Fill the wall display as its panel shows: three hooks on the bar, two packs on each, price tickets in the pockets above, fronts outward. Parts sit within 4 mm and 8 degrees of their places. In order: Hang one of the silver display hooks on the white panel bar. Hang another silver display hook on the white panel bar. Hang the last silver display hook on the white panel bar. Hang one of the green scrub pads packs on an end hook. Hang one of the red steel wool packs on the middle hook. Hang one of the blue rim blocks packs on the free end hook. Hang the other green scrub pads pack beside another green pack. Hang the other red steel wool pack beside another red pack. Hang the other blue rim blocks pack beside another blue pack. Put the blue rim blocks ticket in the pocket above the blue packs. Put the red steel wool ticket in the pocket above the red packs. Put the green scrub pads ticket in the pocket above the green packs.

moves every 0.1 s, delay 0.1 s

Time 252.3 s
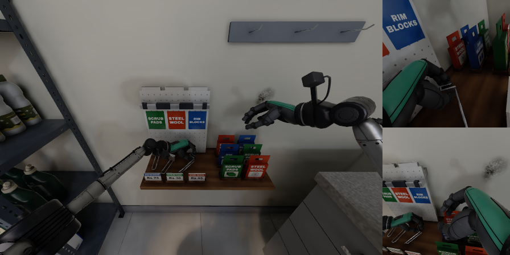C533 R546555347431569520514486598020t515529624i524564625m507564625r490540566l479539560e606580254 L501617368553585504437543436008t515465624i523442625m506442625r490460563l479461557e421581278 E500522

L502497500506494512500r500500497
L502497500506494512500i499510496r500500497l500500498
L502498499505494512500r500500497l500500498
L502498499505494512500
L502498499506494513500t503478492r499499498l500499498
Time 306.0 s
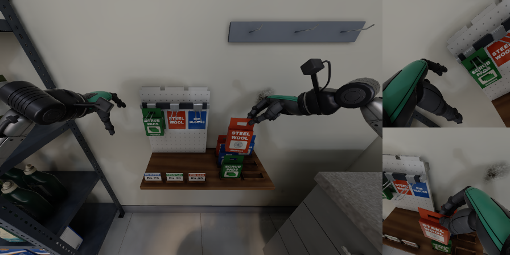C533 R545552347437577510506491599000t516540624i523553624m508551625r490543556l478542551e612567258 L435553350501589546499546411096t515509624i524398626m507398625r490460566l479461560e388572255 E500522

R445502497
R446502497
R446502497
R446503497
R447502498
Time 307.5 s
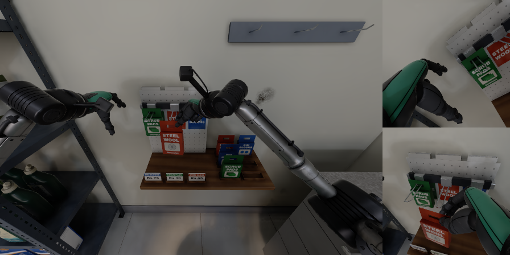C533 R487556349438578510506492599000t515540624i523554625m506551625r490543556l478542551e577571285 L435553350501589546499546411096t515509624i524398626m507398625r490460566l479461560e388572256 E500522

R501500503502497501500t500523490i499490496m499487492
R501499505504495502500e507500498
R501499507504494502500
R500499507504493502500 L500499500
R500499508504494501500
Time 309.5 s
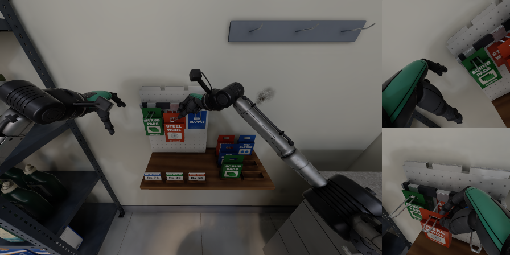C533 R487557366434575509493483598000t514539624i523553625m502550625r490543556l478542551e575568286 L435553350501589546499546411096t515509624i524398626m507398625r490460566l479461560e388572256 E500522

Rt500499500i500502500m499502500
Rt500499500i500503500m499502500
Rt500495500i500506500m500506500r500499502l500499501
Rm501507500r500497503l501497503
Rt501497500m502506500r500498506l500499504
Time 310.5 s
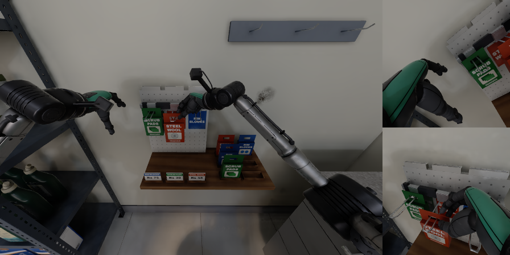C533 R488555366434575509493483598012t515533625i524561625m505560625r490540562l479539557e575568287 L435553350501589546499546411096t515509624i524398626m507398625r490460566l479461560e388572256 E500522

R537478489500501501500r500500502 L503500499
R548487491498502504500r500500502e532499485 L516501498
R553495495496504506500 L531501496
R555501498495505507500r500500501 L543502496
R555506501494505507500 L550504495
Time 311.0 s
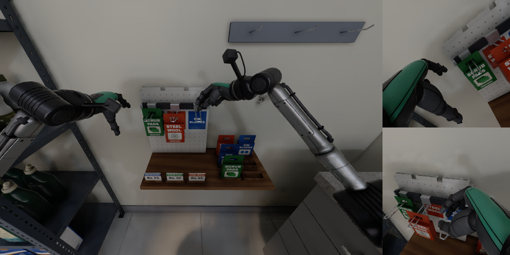C533 R509546363431572510498485599013t515533625i524561625m506561625r490540565l478539559e589566281 L441553350501589546499546411096t515509624i524398626m507398625r490460566l479461560e391573259 E500522

R555509504495504506500 L553504494
R553512507496503505500 L553503494
R551515511 L553503494500501500500
R549518514499501501500 L550505495
R548520515 L539512501e523503513
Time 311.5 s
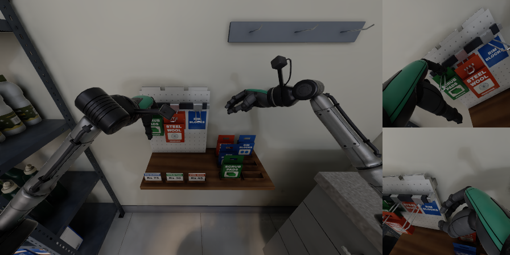C533 R537551366425565509506493600013t515533625i524561625m506561625r490540566l479539559e600569271 L469555347501588547499547412096t515509624i524398626m507398625r490460566l479461560e407576273 E500522

R547521516 L526519506e513505505
R547521516 L513519511
R546522516 L505513514
R543525516 L501506516
R538529516 L500501517
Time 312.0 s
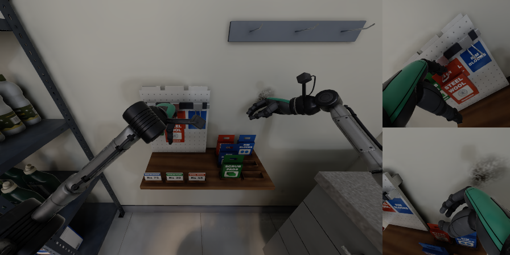C533 R563562375424565509506493600013t515533625i524561625m506561625r490540566l479539559e603569268 L482562350501589546499546411096t515509624i524398626m507398625r490460566l479461560e415578277 E500522

R525535515 L499499518
R513540513 L499499517
R504539510 L499499511
R501531507
R500518504
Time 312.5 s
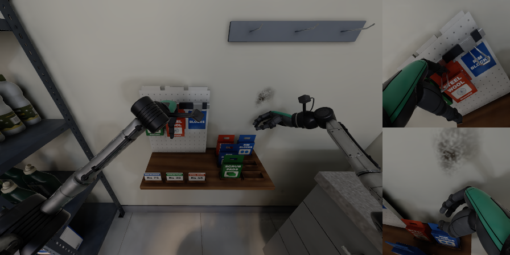C533 R575583383424565509506493600013t515533625i524561625m506561625r490540566l479539559e597571272 L482563359501589546499546411096t515509624i524398626m507398625r490460566l479461560e417577279 E500522

hold
L500499499
hold
hold
hold
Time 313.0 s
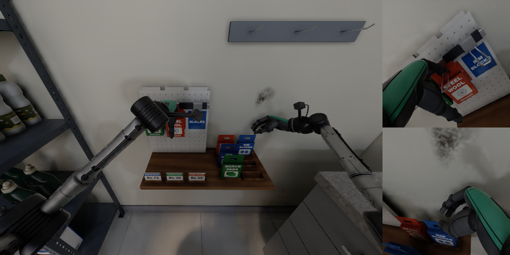C533 R575586383425565509506493600013t515533625i524561625m506561625r490540566l479539559e596572273 L482563359501589546499547411096t515509624i524398626m507398625r490460566l479461560e417577279 E500522

hold
hold
hold
R500509499500501500500t500496500i500503500m500503500 L500499502500501499500
R499519499 L499499505500502499500
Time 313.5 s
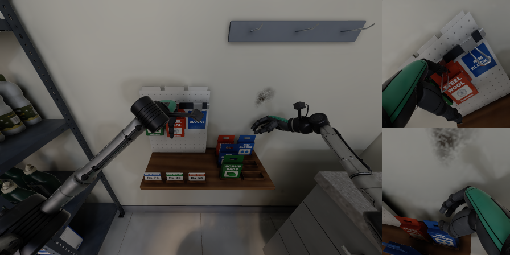C533 R575586383425565509507493600013t515533625i524561625m506561625r490540566l479539559e596572272 L482563359501588547499547412096t515509624i524398626m507398625r490460566l479461560e417577279 E500522

R499522499 L498499506500503500500
R500518500 L498499506
R500510500 L499499504500501500500
hold
hold
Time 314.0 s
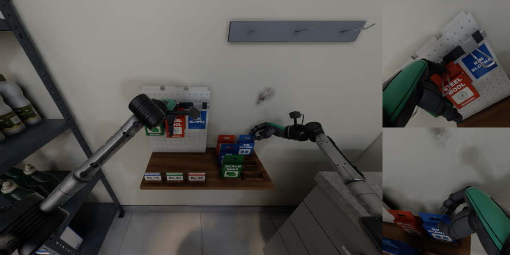C533 R575595383425565510507493600020t515529625i524564625m506564625r490540566l479539559e595575272 L481562362503589546496546412096t515509624i524398626m507398625r490460566l479461560e417576279 E500522

hold
hold
hold
hold
hold
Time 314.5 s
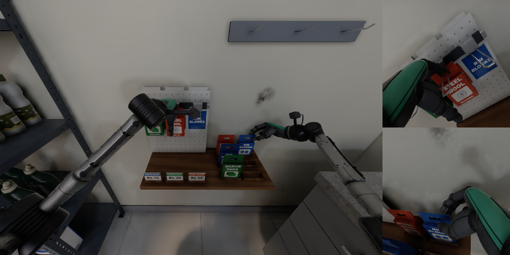C533 R575595383425565510507493600020t515529625i524564625m506564625r490540566l479539559e595575272 L481562362503589546496546412096t515509624i524398626m507398625r490460566l479461560e417576279 E500522

hold
Rt500504500i500499500m500498500
Rt500507500i500496500m500495500
Ri500496500
Rt500506500i500495500m500495500
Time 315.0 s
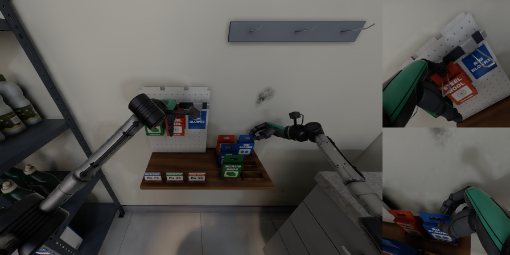C533 R575595383425565510507493600012t515534625i524561625m506561625r490540566l479539559e595575272 L481562362503589546496546412096t515509624i524398626m507398625r490460566l479461560e417576279 E500522

Rt500505500i500495500m500495500
Rt500505500i500495500m500495500
Rt500506500i500495500m500495500
Ri500495500m500497500
Rt500504499i499498500m500498499
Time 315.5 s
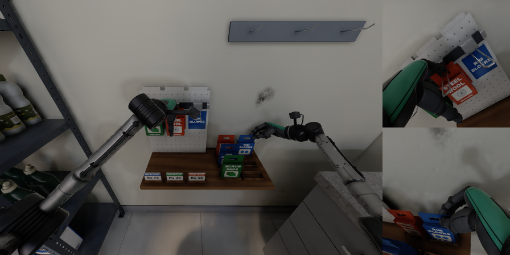C533 R575595383425565510507493600000t515540625i524555626m506555626r490540566l479539559e595575272 L481562362503589546496546412096t515509624i524398626m507398625r490460566l479461560e417576279 E500522

Rt501513495i498495498m500494497r500500498l500500499
Rt502522490i497491495m499490494r500500497l501500497
Rt503525488i497489494m499488493r500500497
R500499500i498489495r500500497l501501497 L500499499
R500489500i498488495r500500497 L499497490
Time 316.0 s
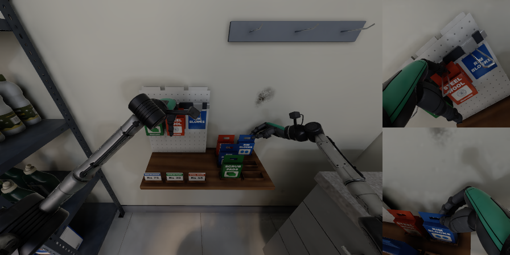C533 R575595383425565510507493600000t515542624i523554625m506554625r490540563l479539557e595575272 L481562362503589546496546412096t515509624i524398626m507398625r490460566l479461560e417576279 E500522

R500474500r500500497l500500498 L497494478
R500459499r500500497l500500498e510486501 L490485473e487497495
R500449499 L481475474
R500445499r500501497l500501498 L468476483500499500500
R500445500 L458486492500498500500
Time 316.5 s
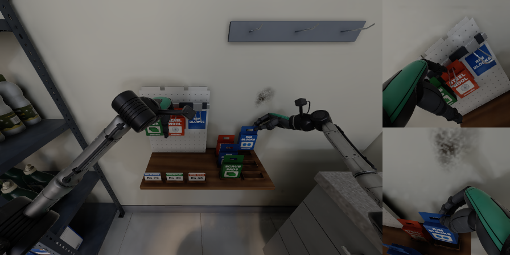C533 R575580383425565510507493599000t515542624i524554625m507554625r490540559l479540554e598570272 L477556352504588547496547412096t515509624i524398626m507398625r490460566l479461560e412575277 E500522

R496446497 L459494498500498500500
R491448492r500501499l500501499 L467498501500498500500
R480461481 L481499501
R469478470 L493499500
R462493464i498489496r499501499
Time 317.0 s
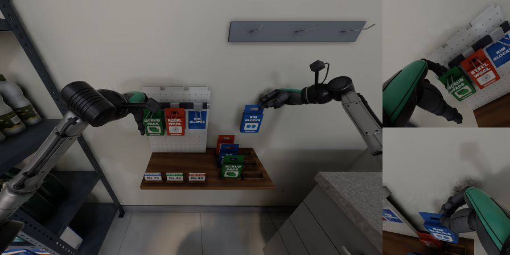C533 R570553379425565510508493599000t515542624i524554625m507554625r490541557l478541552e601562274 L460553350502588547499547412096t515509624i524398626m507398625r490460566l479461560e401574270 E500522

R459498462e515513475
R458500462
R459501462
R459501462
R459501462
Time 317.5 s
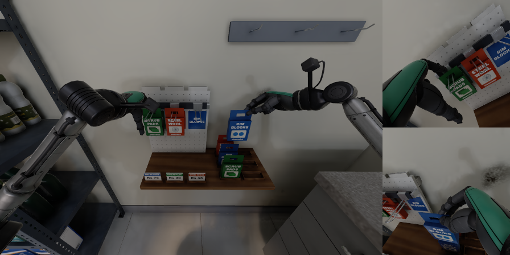C533 R549551359425565511508493599000t515542624i524554625m507554625r490542556l478542551e609568262 L459553350502588547499547412096t515509624i524398626m507398625r490460566l479461560e401574270 E500522

R456503467
R454505474
R452508487
R453509501
R460507511
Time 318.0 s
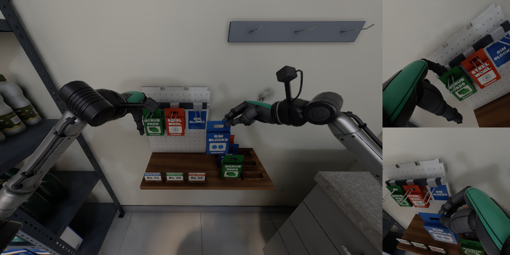C533 R523554345425565510508493599000t515542624i524554625m507554625r490542556l478542551e604574263 L459553350502588547499547412096t515509624i524398626m507398625r490460566l479461560e401574270 E500522

R471504515
R484502511
hold
R500499500
hold
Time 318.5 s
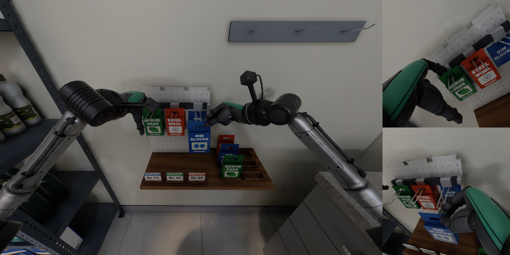C533 R512556349425565510507493600000t515542624i524554625m507554625r490542556l478542551e598575269 L459553350502588547499547412096t515509624i524398626m507398625r490460566l479461560e401574270 E500522

hold
hold
R500499507500499502500
R500499514500498504500
R501499516
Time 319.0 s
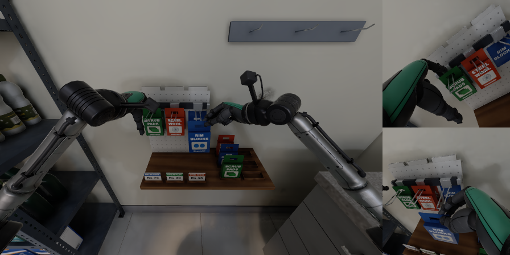C533 R512556350424564510507493600000t515542624i524554625m507554625r490542556l478542551e597575269 L459553350502588547499547412096t515509624i524398626m507398625r490460566l479461560e401574270 E500522

R501500515
R500500513
R500501513
R500501517
R500502519
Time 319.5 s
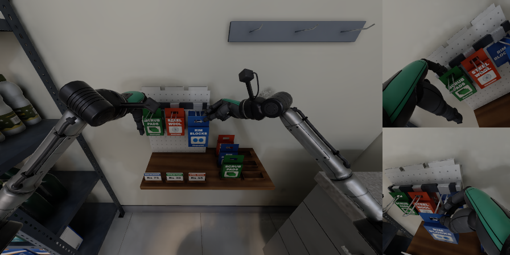C533 R512556358422562508506493600000t515542624i524554625m507554625r490542556l478542551e594575273 L459553350502588547499547412096t515509624i524398626m507398625r490460566l479461560e401574270 E500522

R500502517
R500503513500500501500t503524490i496488495r500501500l500500499
hold
hold
hold
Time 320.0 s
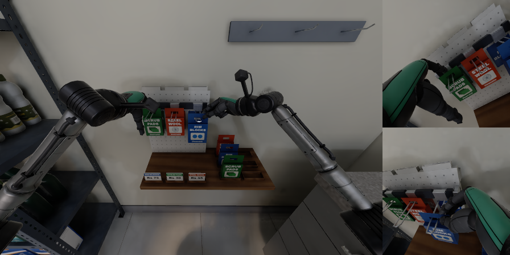C533 R512558366422562508505494600000t515542624i523554625m507554625r490543556l478542551e590574276 L459553350502588547499547412096t515509624i524398626m507398625r490460566l479461560e401574270 E500522

hold
R500500500t503518493i499491496m499491496
Rt501506498i500497499m500497499
Rt500499500i500501500m500501500
Rt500499500i499501500
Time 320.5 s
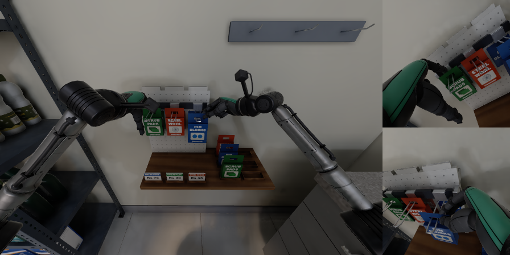C533 R512558366422562508506494600000t515541625i523554625m507554625r490543556l478542551e590574276 L459553350502588547499547412096t515509624i524398626m507398625r490460566l479461560e401574270 E500522

Rt500499500i499502500m500502500
Rt500498500i500502500m500502500
Rt500494500i500505500m500506500r500499501l500499501
Rt500493500r500500503
Ri501503500m500503500r500499504l500499504
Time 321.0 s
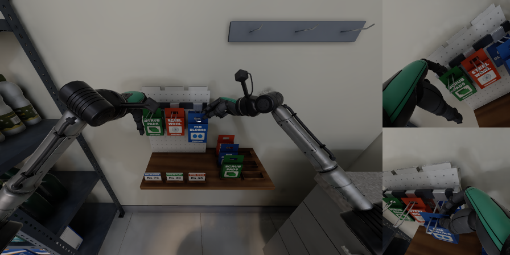C533 R512558366422562508506494600005t515537625i523558626m507558625r490543556l478541551e590574276 L459553350502588547499547412096t515509624i524398626m507398625r490460566l479461560e401574270 E500522

Rt500498500r500498507l501499503
R501497500l501499506
R505487499r500499505
R512476498r500500502l501499504
R526475493500500499500r500500502l500500502
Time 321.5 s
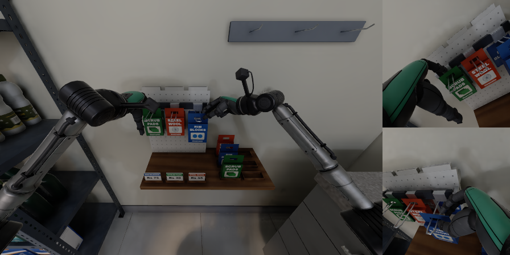C533 R513555366422562508506494600013t515533625i524561626m507561625r490540564l478539557e590573276 L459553350502588547499547412096t515509624i524398626m507398625r490460566l479461560e401574270 E500522

R538482487500500498500r500500501 L503499499
R541500481500500495500l500500501e530494479 L516500498
R540517478500500492500 L531501496
R538528477500500490500 L543502495500499501500e527498521
R536532477500500489500 L550503495
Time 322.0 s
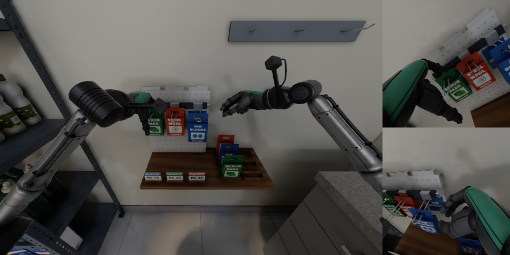C533 R531552359427567509506493600013t515533625i524561626m507561625r490540566l478539560e603569268 L466553349502588547499547412096t515509624i524398626m507398625r490460566l479461560e405575273 E500522

R533535478500500490500 L553503494
R528538481500500491500 L553503494
R519542487500500494500 L553503494
R510544494499500497500 L550505495
R504540498 L538513500e526499507
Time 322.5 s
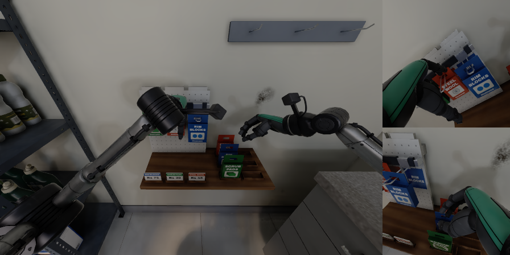C533 R548572349439578511506491599013t515533625i524561626m507561625r490540566l478539560e615569250 L494555346501588547499547412096t515509624i524398626m507398625r490460566l479461560e425574284 E500522

R501532499500501499500 L525520506e513502501
R500518500 L512518512
L505512514
L501506516
R500500499 L500501518
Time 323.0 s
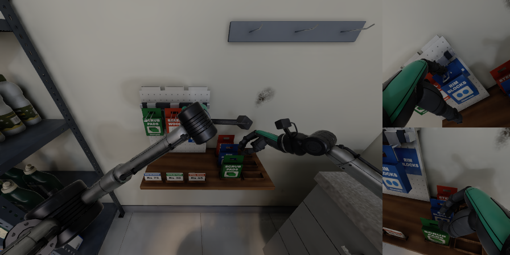C533 R549586349440579511506491599013t515533625i524561626m507561625r490540566l478539560e615572245 L506562350501588547499547412096t515509624i524398626m507398625r490460566l479461560e434574285 E500522

L500498518
L499498517
L499499510
L500499503
hold
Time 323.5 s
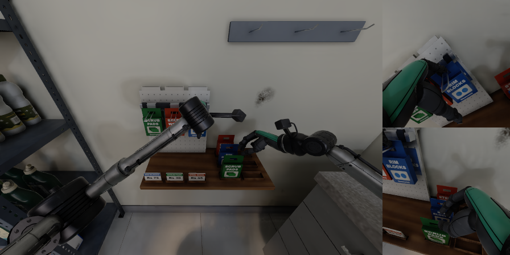C533 R549586348440579511507492599013t515533625i524561626m507561625r490540566l478539560e615572245 L506563359501588547499547412096t515509624i524398626m507398625r490460566l479461560e435573286 E500522

hold
hold
hold
hold
hold
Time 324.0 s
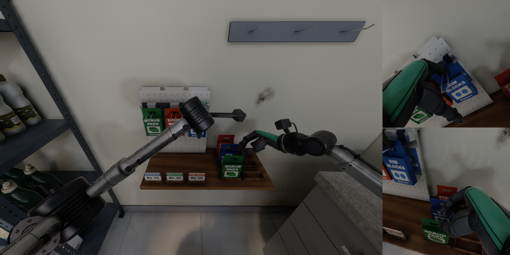C533 R549586348440579511507492599013t515533625i524561626m507561625r490540566l478539560e615572245 L507563359501588547499547412096t515509624i524398626m507398625r490460566l479461560e435573286 E500522

hold
hold
hold
hold
hold
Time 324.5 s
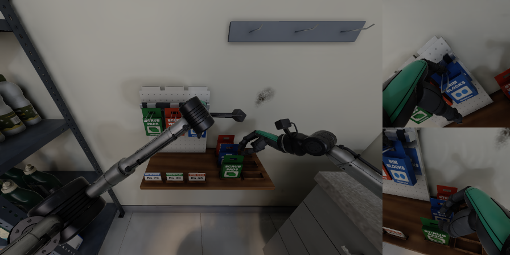C533 R549586348440579511507492599013t515533625i524561626m507561625r490540566l478539560e615572245 L507563359501588547499547412096t515509624i524398626m507398625r490460566l479461560e435573286 E500522

hold
hold
hold
R499510500500499500500t500497500i500503500m500504500 L500500505
R499519501 L500500510500499500500
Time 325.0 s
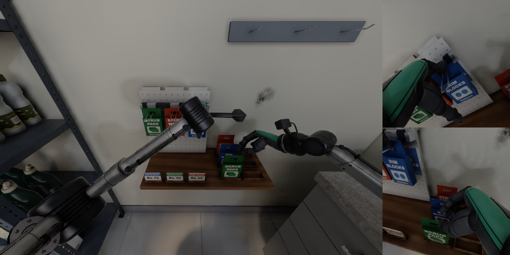C533 R549586348440579511506491599013t515533625i524561626m507561625r490540566l478539560e615572245 L507563359501588547499547412096t515509624i524398626m507398625r490460566l479461560e435573287 E500522

R500522501i500503500 L501500508
R500518500
R500511499
L499499499
R500500500
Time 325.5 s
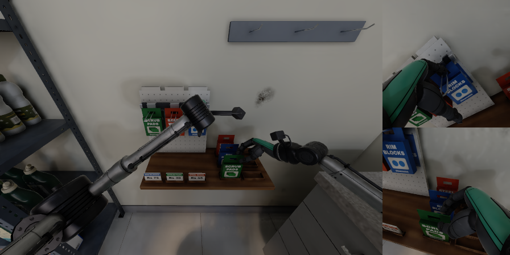C533 R549595349440579510506492599020t515530625i524564626m507565625r490540566l478539560e614575244 L507563361501588547499547412096t515509624i524398626m507398625r490460566l479461560e436572287 E500522

hold
hold
Rt500506500i500496500m500496500
Rt500507500i500495500m500495500
Rt500507500i500494500m500495500
Rt500507500i500494500m500494500
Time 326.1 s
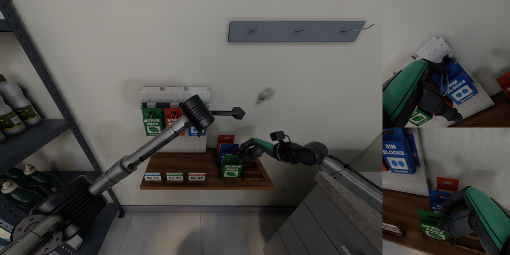C533 R549595349440579510506492599012t515534625i524561626m507562625r490540566l478539560e614575244 L507563361501588547500547412096t515509624i524398626m507398625r490460566l479461560e436572287 E500522

Rt500506500i500494500m500495500
Rt500506500i500494500m500494500
R500496500t500502499i500494499m500494499 L499498496
R500484500t501508497i499496498m499497498l501500499 L498495484
R500470499t502518493i498493497m499494496r500500497l501500498 L494489474e492500499
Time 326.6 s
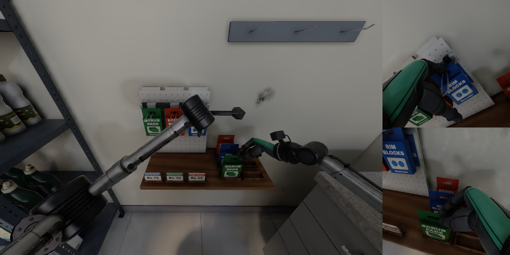C533 R549595349440579510506492599000t515540626i524554626m507554626r490540566l478539560e614575244 L507562361501588547500547412096t515509624i524398626m507398625r490460566l479461560e436572287 E500522

R499457499t503527488i497491496m499491495l501500497 L484479472
R499449499i497489495m499490494r500500497 L471474477
R500446500i497488495m499489495r500500497l501500497 L458482487
R498447500m499489494r500500497 L449493496
R494448500r500500497l501501498 L445498500
